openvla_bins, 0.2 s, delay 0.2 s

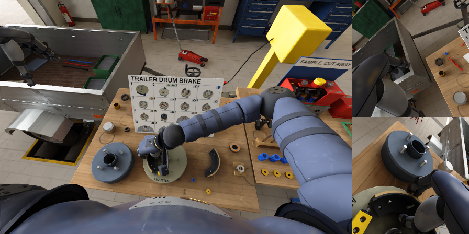R -111 172 572, 0 57 82, -99 -10 7, 32, tips 15 23 124, 23 69 126, 6 69 126, -10 43 56, -22 42 51. L -395 -145 390, 0 56 83, -7 83 -56, 96, tips 15 12 123, 21 -106 124, 4 -106 125, -13 -107 122, -28 -104 102. Base. Head 4 56. Camera 1498, 0 -56 -83

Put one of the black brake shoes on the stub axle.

128 127 127 128 128 128 103 128 127 128 128 128 128 128 128 128 128 128 128 128 128 128 128 128 128 128 128 128 255 128 128 128 128 128 128 128 128 128 128 128 128 128 128 128 128 128 128 128 128
